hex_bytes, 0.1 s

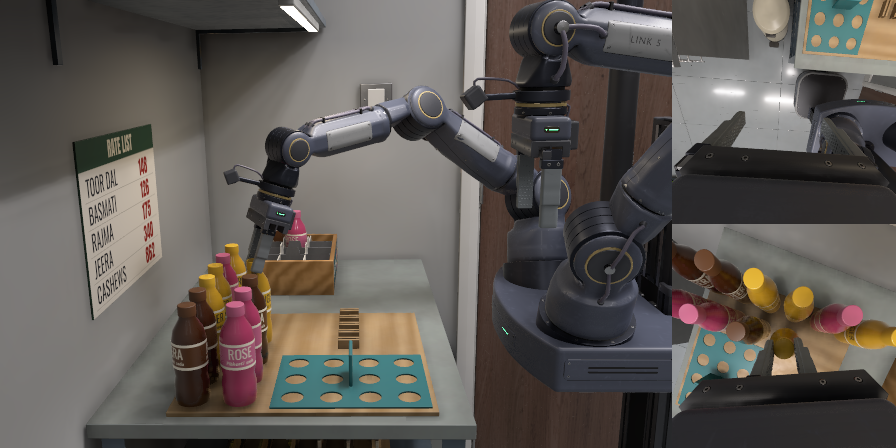R -156 337 1141, -30 94 -13, -40 0 92, 28. L 258 175 824, 0 100 0, 5 0 100, 110. Base. Camera 510, 0 23 97, 100 2 0

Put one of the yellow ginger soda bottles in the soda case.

7ED85F7687FB80680DD5F800800800800800800000800800800
